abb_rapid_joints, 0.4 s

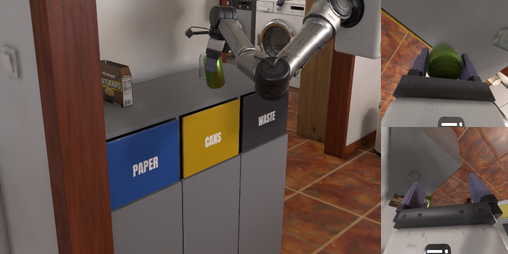R joints 114 7 -98 80 -63 84 -77, 515 65 1200, -3 11 -99, -53 -84 -8, 94. L joints -33 58 51 130 -110 101 57, 302 526 1029, 30 4 -95, 68 -71 18, 62. Torso joints 357. Base. Camera -1095 1583 1444, 77 -53 -35, -57 -82 -1
T_ROB_R: MoveAbsJ [113.8,7.4,-98.3,80.1,-62.5,84.0,-77.2], vmax, fine, tool0;
T_ROB_R: g_MoveTo 94.0;
T_ROB_L: MoveAbsJ [-32.6,57.6,50.9,130.2,-110.5,100.7,57.3], vmax, fine, tool0;
T_ROB_L: g_MoveTo 62.2;
Set_torso [357.3];
Set_base [0.0,0.0,0.0];

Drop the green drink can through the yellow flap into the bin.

T_ROB_R: MoveAbsJ [113.8,7.4,-98.3,80.0,-62.5,84.1,-77.2], vmax, fine, tool0;
T_ROB_L: MoveAbsJ [-44.6,50.0,65.0,132.0,-105.9,101.1,66.8], vmax, fine, tool0;
T_ROB_L: g_MoveTo 60.0;
Set_base [0.0,0.1,0.0];
